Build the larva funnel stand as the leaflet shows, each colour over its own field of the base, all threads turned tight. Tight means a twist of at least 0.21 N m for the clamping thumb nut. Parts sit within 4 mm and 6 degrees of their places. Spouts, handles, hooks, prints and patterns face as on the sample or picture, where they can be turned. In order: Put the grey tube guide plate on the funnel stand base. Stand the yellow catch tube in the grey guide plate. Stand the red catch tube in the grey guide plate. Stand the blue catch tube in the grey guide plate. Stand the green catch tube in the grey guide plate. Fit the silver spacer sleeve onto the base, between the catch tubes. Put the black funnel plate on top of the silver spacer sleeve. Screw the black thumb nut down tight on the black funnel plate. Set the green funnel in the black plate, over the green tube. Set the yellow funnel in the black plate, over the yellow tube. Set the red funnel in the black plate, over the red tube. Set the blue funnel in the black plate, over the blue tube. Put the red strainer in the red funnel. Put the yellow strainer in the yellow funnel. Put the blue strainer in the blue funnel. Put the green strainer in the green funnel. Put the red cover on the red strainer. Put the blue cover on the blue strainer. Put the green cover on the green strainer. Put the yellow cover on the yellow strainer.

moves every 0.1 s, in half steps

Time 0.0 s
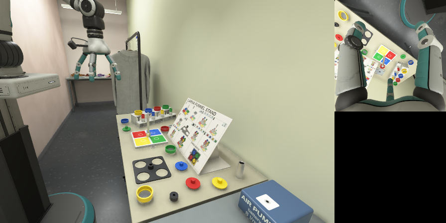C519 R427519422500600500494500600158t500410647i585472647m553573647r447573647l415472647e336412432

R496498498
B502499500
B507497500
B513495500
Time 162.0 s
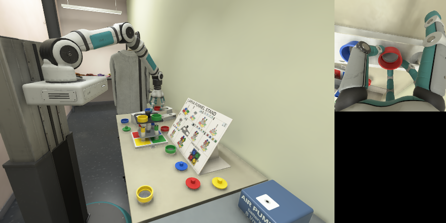C519 R482594553500600500599500489055t500465646i601468639m521529647r479529647l400467640e439467485

R497458496
R498436499i499500500l496499497
R497420496500498500500i501499499
R496410489500492500500i501500499
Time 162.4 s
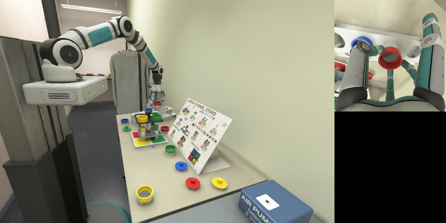C519 R482581552500600500599500490055t500465646i598468640m521529647r479529647l400467640e437459482

R493408479500486500500i499500500r502496499
R487416458500480500500
R483428438499474502500
R478444421499468502500
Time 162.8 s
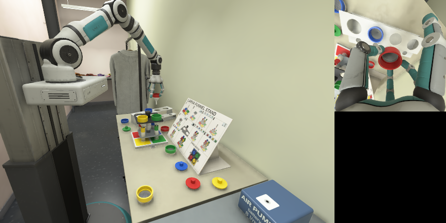C519 R480563544500600501600500505055t500465646i597468640m521529647r478529647l399467639e432443473

R477456411498466499500
R474464407498464499500
R473470405500464500500
R474474403499464502500
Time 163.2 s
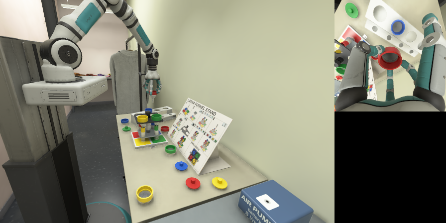C519 R474556524500600501595499531055t500465646i597468640m521529647r478529647l399467639e427429459

R474476403497462501500
R474478403498462499500
R472480402500462500500
R473482400499462502500
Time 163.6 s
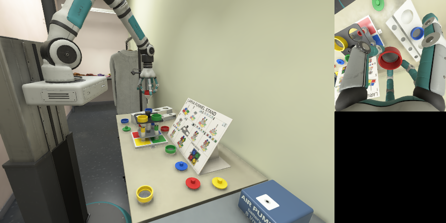C519 R469551503500600501582499558055t500465646i597468640m521529647r478529647l399467639e420419445

R473486400497464501500
R472494402498466499500
R473502405498466499500
R477520414500468500500
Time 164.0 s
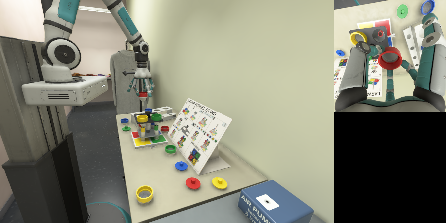C519 R463550482500600500563499577055t500465646i597468640m521529647r478529647l399467639e412413433

R481540429499472502500r503497499
R489560455497478501500
R495568478498484499500
R498560490
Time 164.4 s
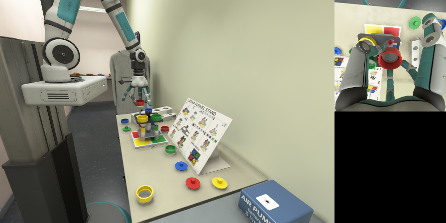C519 R460562471500600500549500587055t500465646i597468640m521529647r479529647l399467639e417415434

R498544495500498500500
R497526496
R498512499
hold
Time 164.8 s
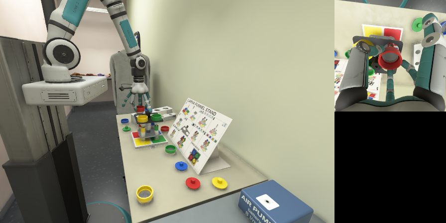C519 R460569471500600500548500588055t500465646i597468640m521529647r479529647l399467639e422417439

R499500497
hold
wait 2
R498502499
R498506499
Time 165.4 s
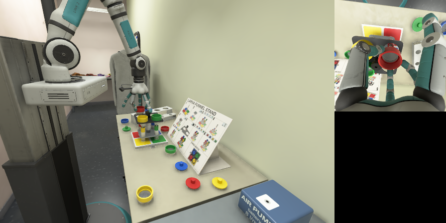C519 R460570471500600500548500588055t500465646i597468640m521529647r479529647l399467639e423418439

R498508499
R498510499
R498508499
R498508499
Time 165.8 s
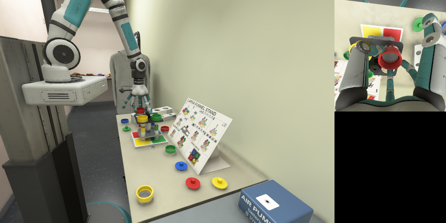C519 R460572471500600500548500588055t500465646i597468640m521529647r479529647l399467639e424419441

R498508499
R499508497m498495499
R499508497
R499508497
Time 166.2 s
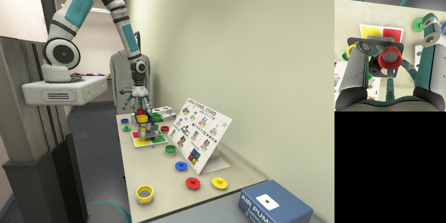C519 R460574471500600500548500588055t500465646i597468640m521528647r479529647l399467639e426420442

R499508497
R499508497
R498508499
R498508499
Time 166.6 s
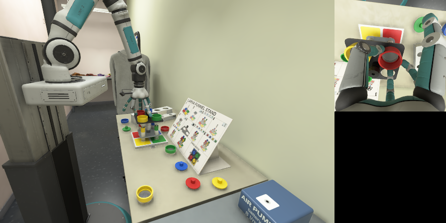C519 R460577471500600500548500588055t500465646i597468640m522528647r479529647l399467639e428421443

R497508496
R497506496
hold
R499500497
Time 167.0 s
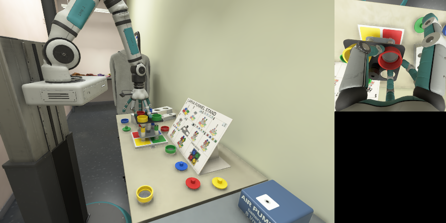C519 R460578471500600500548500588055t500465646i597468640m522528647r479529647l399467639e429422444

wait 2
R498498499t500503499m498497499r502497499l497499498
Rt500501500m499499500r501499500l499500499
Rt500499500m500501500r500501500l501500500
R499498497l501500501
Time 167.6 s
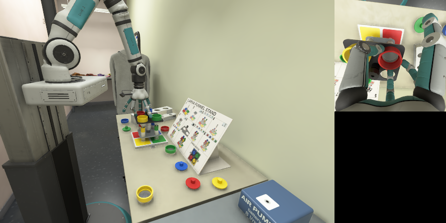C519 R460578471500600500548500588056t500464647i597468640m522529647r479529647l399467639e429422444

R499496497m501501500r499501500l503501502
R499490497t500499500m501501500r499501500
R499476497t500497500m502502500r498503500l501500501
R497462501t500499500i501500499m501501500r499501500
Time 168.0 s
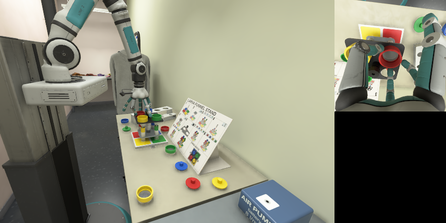C519 R461575471500600500548500588060t500462647i597468640m523530647r478531647l401468641e427421443

R499450515500502500500t500496500i507498495m502504500r498503500l492498494
R500450536500506500500t500496500i509497494r498503500l490497492
R503464562500510500500t500496500i508497494m502503499
R505484582500510500500i507498495l495498496
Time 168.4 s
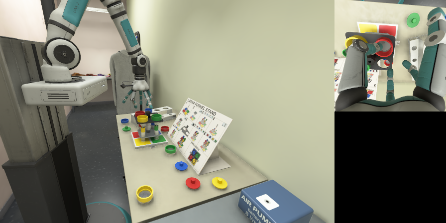C519 R461566479500600500552500586068t500458647i605466635m525534647r476534647l394466635e421418441

R505500596500510500500i506498495l496499497
R508510599500512500500i505499496m500501500l496499497
R508514599502514501500l496499496
R506518598503514499500i502499498l496499496
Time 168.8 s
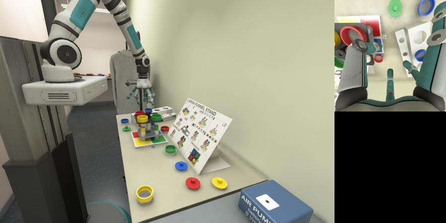C519 R463568502500600499559501581070t500457647i611464630m525535647r475535647l390465632e424424453

R505520596503512499500l497499497
R505524596502512501500
R506530594502512501500
R506538589503512499500
